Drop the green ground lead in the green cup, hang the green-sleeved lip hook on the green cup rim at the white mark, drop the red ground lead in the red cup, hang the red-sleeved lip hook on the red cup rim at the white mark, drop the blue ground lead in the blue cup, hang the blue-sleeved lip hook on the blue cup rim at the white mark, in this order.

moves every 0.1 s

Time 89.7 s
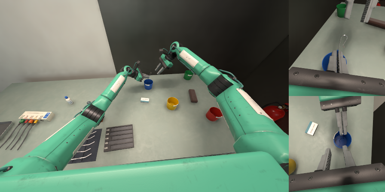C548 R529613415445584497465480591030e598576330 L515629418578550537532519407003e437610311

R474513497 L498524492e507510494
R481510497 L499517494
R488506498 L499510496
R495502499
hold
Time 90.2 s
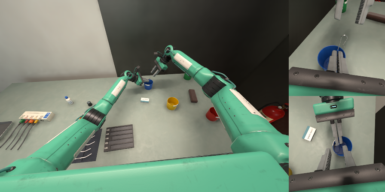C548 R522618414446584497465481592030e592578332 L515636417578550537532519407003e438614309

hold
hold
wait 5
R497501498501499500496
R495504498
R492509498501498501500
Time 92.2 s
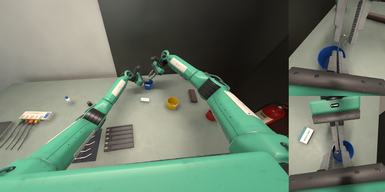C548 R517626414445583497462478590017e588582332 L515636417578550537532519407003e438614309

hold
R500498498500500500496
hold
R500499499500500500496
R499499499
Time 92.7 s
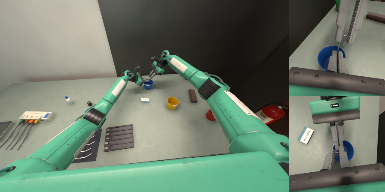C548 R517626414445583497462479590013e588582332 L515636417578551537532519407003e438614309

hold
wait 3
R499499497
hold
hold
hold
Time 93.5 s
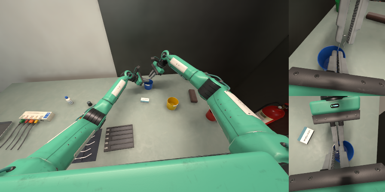C548 R517626414445583497462478590013e588582332 L515636417578550537532519407003e438614309

L499498499500500500513
hold
hold
hold
L497498497
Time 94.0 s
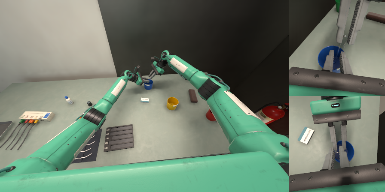C548 R517626414445583497462479590013e588582332 L515635417578550537532519407016e438614309

L493495495
R499499498501501499500 L486490491500500501500
R499500498500504499500 L477484486500499502500
R497502497499508498500 L469479479498498506540
R495505497499512497500 L464476472497496512540
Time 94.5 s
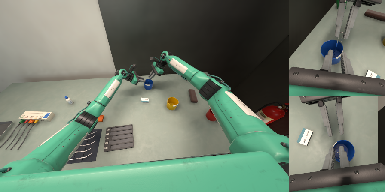C548 R516627413447585501469480593013e590582331 L504628410573556538533520408032e427616305

R495506496499515496500 L464473467495495518539e462493496
R496506496498516496500 L465474462494493523500e466487500
R495506497498517496500 L467474461493492525500e472481504
R495507497498517496500 L469477463493492524500
R495507497498517496500 L474480469494494520500
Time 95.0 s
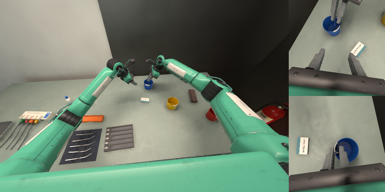C548 R514631412455589512498485599013e593584330 L486616391539583539537525410060e409610305

R495507497498517496500 L481486477495495515500
R495507497498517496500 L488491486497497510500
R496507497498516496500 L495495494
R496507497498514497500 L499498498499500501500
R497508497498510498500 L500499499
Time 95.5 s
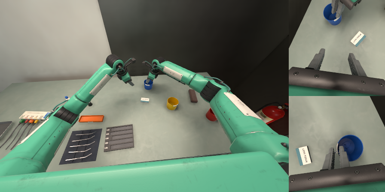C548 R511635412465592519523488597013e591584331 L482613387528588537537526411060e406605307

R499510498498506499500
R500511499
R501511499499500500500
R501510499498500500500
R500510499498500500500
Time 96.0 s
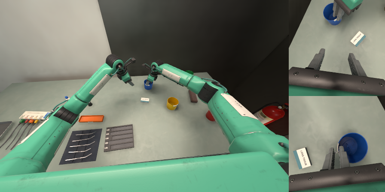C548 R511642412467593518528492596013e589586330 L482613387528589537537526411060e406605307

R500510499
R500509499499500501500
R500506500
hold
R500499499
hold
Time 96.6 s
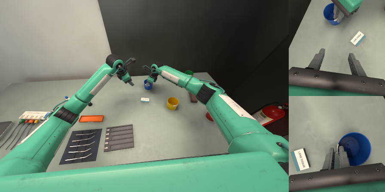C548 R511645412466593516528493596013e587588330 L482613387528589537537526411060e406605307

hold
hold
hold
R501499500 L501500499
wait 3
R500499498500500500510
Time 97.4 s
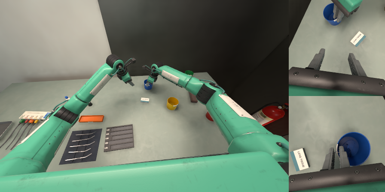C548 R511646412466593516528493596013e587588330 L482613387528589537537526411060e406605307

R500499498500500500509
hold
hold
hold
R500498499
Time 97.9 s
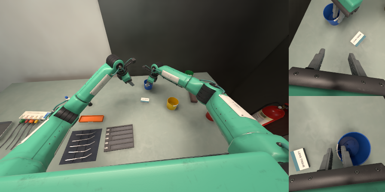C548 R511646412466593516528493596022e587588330 L482613387528589537537526411060e406605307

R500494499
R500487499
R501477499
R500467498
R501460495501498499500
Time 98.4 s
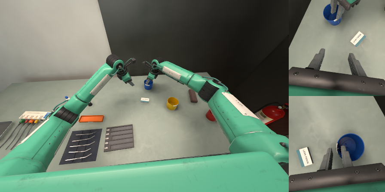C548 R512635412466593517528493596022e589584331 L482613387528589537537526411060e406605307

R503454492503495497500
R508455485505491495538
R512458478508487492500
R516465471510483489500
R518475466511479487500
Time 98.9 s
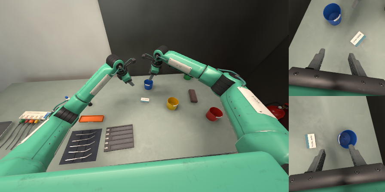C548 R517614401475594523504477597060e600573330 L482613387528589537537526411060e406605307

R518487466510479487500
R516495471508482488500
R512500478506486490500 L500499499
R508500485503491494500
R504500492501495497500
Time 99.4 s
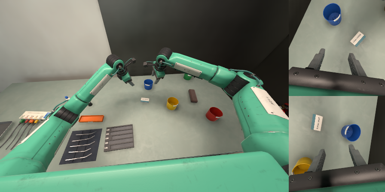C548 R524612390484594529474468591060e611569327 L482613387528589537537526411060e406605307

hold
R500499498500500499500
hold
R499499498
hold
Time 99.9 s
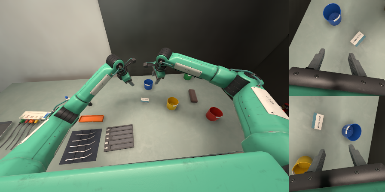C548 R524612389485595529473468591060e611569326 L482613387528589537537526411060e406605307

hold
hold
hold
hold
hold
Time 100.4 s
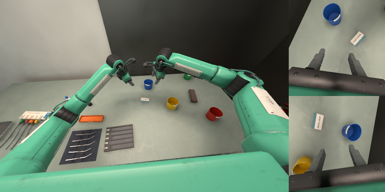C548 R524612389485595529473468591060e611569326 L482613387528589537537526411060e406605307

done
